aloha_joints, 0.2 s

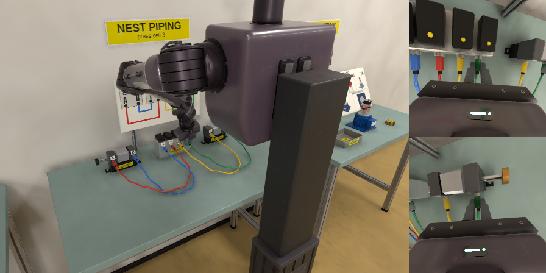R joints 80 54 -122 83 -24 0 -57, 564 -297 64, 36 24 -90, -1 -97 -26, 12. L joints 76 7 -116 70 -36 -18 -27, 562 -57 64, 38 -24 -90, -1 -97 26, 12. Torso joints 898. Base. Camera -472 514 702, 75 -48 -46, -54 -84 1
[1.321, 0.122, -2.017, 1.221, -0.632, -0.316, -0.476, 0.11, 1.400, 0.937, -2.124, 1.440, -0.420, 0.005, -0.993, 0.11, 0.898, 0.000, 0.000, 0.000]

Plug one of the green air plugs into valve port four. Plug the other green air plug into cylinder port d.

[1.322, 0.127, -2.018, 1.231, -0.632, -0.323, -0.473, 0.00, 1.401, 0.944, -2.124, 1.451, -0.419, -0.002, -0.993, 0.00, 0.899, 0.000, 0.000, 0.000]
